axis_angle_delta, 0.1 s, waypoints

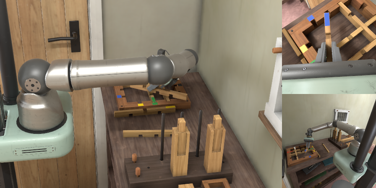R 470 334 76, -57 38 -73, 54 84 1, 13. Base. Camera 157 -1336 1041, 14 85 -51, 99 -15 1

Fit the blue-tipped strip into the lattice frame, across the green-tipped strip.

position: -1.9 1.3 -0.4; rotation: -0.01 0.00 1.00 24.3; gripper: 0.0
base: 0.0 0.0 0.0
